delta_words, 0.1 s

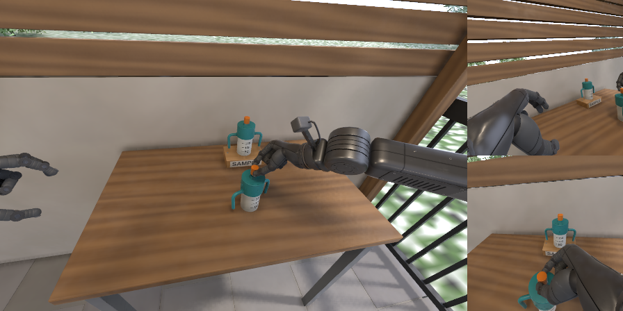R 77 331 368, -65 76 -3, -5 0 100, 6, tips 15 32 124, 15 62 125, 7 45 63, -10 43 56, -22 41 51. L -347 274 222, 56 70 44, 1 52 -85, 60, tips 15 -10 124, 24 -84 125, 7 -84 125, -10 -40 66, -21 -39 59. Camera 489, 3 62 79, 100 -5 0

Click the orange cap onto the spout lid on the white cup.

R down 6 near 1 close 6t501510497i502490497m500500501r500499500l501500500 L right 0 close 1t501501500i500500500m500500500r500500500l500500500
